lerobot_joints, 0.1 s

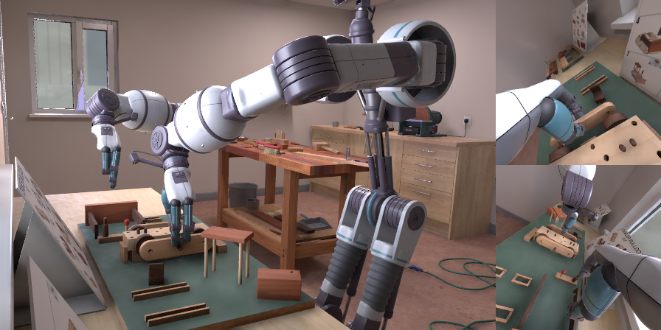R joints 69 43 -51 75 96 -78 -59, 761 -260 179, -1 2 -100, 17 98 2, 41, tips 22 16 153, 22 100 155, 9 54 93. L joints 98 18 -112 88 75 -102 162, 670 77 91, -1 1 -100, -1 -100 -1, 6, tips 22 -46 152, 33 -73 154, 9 -73 153. Torso joints 546. Base. Camera 1010 1079 437, -46 -87 -15, -89 46 3
{"right_j1.pos": 69.3, "right_j2.pos": 43.2, "right_j3.pos": -51.3, "right_j4.pos": 75.1, "right_j5.pos": 96.1, "right_j6.pos": -77.6, "right_j7.pos": -58.9, "right_grip.pos": 35, "right_thumb_x.pos": 21.6, "right_thumb_y.pos": 15.6, "right_thumb_z.pos": 153.2, "right_index_x.pos": 21.5, "right_index_y.pos": 100.4, "right_index_z.pos": 154.7, "right_middle_x.pos": 8.8, "right_middle_y.pos": 54.4, "right_middle_z.pos": 92.5, "left_j1.pos": 97.9, "left_j2.pos": 18.2, "left_j3.pos": -112.2, "left_j4.pos": 88.0, "left_j5.pos": 75.0, "left_j6.pos": -102.2, "left_j7.pos": 161.5, "left_grip.pos": 5, "left_thumb_x.pos": 22.1, "left_thumb_y.pos": -46.1, "left_thumb_z.pos": 152.2, "left_index_x.pos": 32.9, "left_index_y.pos": -72.9, "left_index_z.pos": 153.9, "left_middle_x.pos": 9.4, "left_middle_y.pos": -72.5, "left_middle_z.pos": 153.4, "t1.pos": 545.9, "forward.pos": 0.0, "left.pos": 0.0, "turn_left.pos": 0.0}

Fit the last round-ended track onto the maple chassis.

{"right_j1.pos": 69.3, "right_j2.pos": 43.2, "right_j3.pos": -51.3, "right_j4.pos": 75.1, "right_j5.pos": 96.1, "right_j6.pos": -77.6, "right_j7.pos": -58.9, "right_grip.pos": 35, "right_thumb_x.pos": 21.5, "right_thumb_y.pos": 15.8, "right_thumb_z.pos": 153.2, "right_index_x.pos": 21.5, "right_index_y.pos": 100.4, "right_index_z.pos": 154.7, "right_middle_x.pos": 8.8, "right_middle_y.pos": 54.6, "right_middle_z.pos": 92.5, "left_j1.pos": 98.0, "left_j2.pos": 17.8, "left_j3.pos": -112.4, "left_j4.pos": 88.0, "left_j5.pos": 74.5, "left_j6.pos": -102.3, "left_j7.pos": 161.4, "left_grip.pos": 0, "left_thumb_x.pos": 25.1, "left_thumb_y.pos": -71.1, "left_thumb_z.pos": 142.2, "left_index_x.pos": 30.9, "left_index_y.pos": -58.9, "left_index_z.pos": 148.9, "left_middle_x.pos": 7.4, "left_middle_y.pos": -59.5, "left_middle_z.pos": 147.4, "t1.pos": 546.0, "forward.pos": 0.0, "left.pos": 0.0, "turn_left.pos": 0.0}
